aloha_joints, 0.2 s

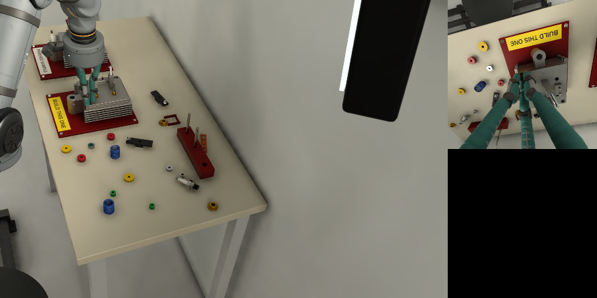R joints 39 -89 36 97 -14 54 7, 433 203 938, 1 0 -100, -49 87 0, 10. Torso joints 779. Base. Camera 224 -830 1808, 40 59 -70, 89 -42 15
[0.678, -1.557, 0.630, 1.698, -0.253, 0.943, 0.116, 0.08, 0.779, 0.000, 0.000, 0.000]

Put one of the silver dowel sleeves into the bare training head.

[0.679, -1.556, 0.651, 1.698, -0.245, 0.921, 0.121, 0.00, 0.779, 0.000, 0.000, 0.000]
